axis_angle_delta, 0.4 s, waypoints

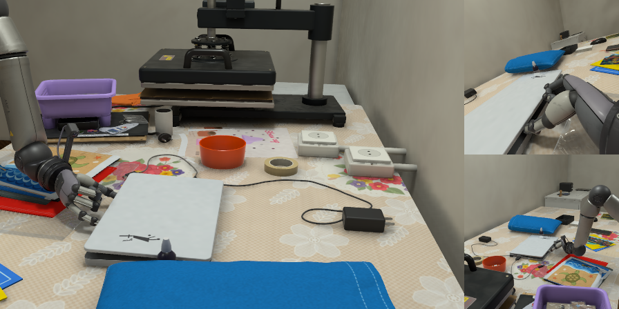R 344 -584 34, 73 -57 -36, -59 -80 8, 26, tips 4 -5 103, 17 32 57, 6 37 62, -10 97 100. Camera 5 -1340 430, 59 72 -35, 78 -63 2

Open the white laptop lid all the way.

position: -0.1 -0.2 0.4; rotation: 0.37 -0.92 -0.14 5.4; gripper: 1.2; thumb: 1.1 1.5 0.3; index: 0.0 0.0 0.1; middle: 0.0 0.0 0.0; ring: -0.4 -0.4 0.3
